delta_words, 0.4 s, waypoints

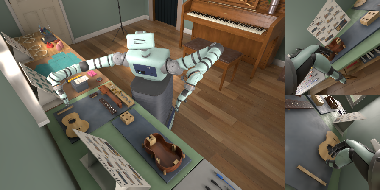R -623 901 968, -7 99 -8, 59 -2 -81, 16, tips 13 25 104, 20 54 105, 6 54 105. L 183 802 795, 0 100 0, 67 0 74, 81, tips 13 10 103, 18 -89 104, 3 -90 105. Base. Camera 1003, -4 66 75, 100 7 0

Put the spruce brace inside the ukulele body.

R left 35 down 40 away 21 tipaway 1 ccw 3 tipleft 1 open 3t500498501i500502501m500501500 L right 0 tipaway 0 B500500500
